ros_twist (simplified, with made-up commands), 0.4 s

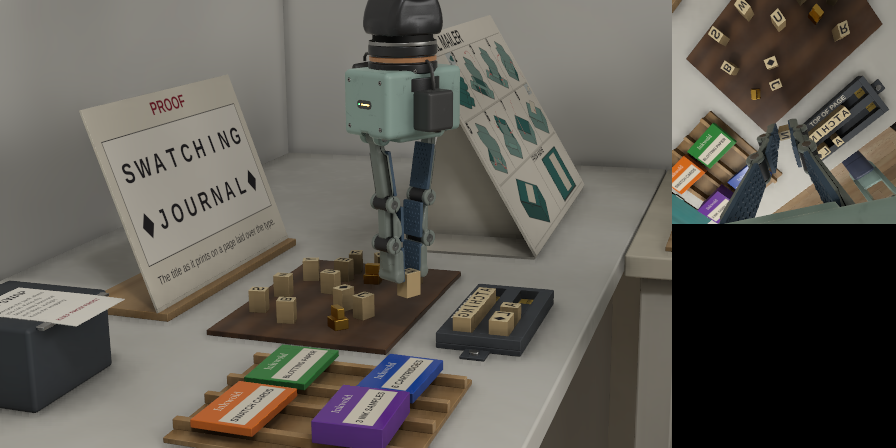R 426 213 83, 1 0 -100, -35 -94 -1, 17. Camera -37 1144 377, 49 -84 -24, -87 -49 -3

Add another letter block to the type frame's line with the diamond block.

twist: {linear: {x: -0.143, y: -0.134, z: -0.003}, angular: {x: 0.01, y: 0.00, z: -1.81}}
gripper: {position: 0.011}
